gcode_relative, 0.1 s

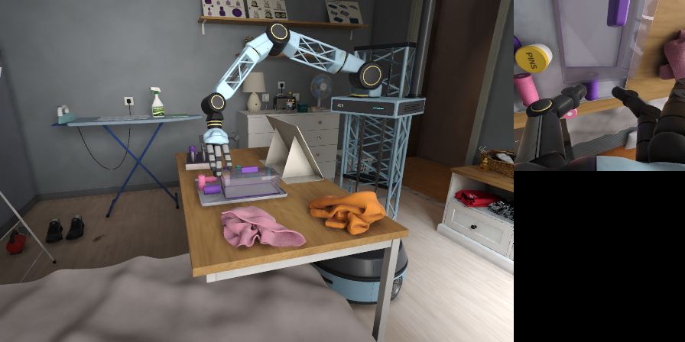R 880 -141 858, 16 27 -95, 38 87 31, 45, tips 0 -35 176, 30 125 157, 0 33 178, -30 125 157. Base. Camera 1487 837 1223, -61 -73 -30, -77 64 0

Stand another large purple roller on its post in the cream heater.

G91 G1 X0.3 Y0.2 Z-13.4 A0.0 B0.0 C0.0 S44.7
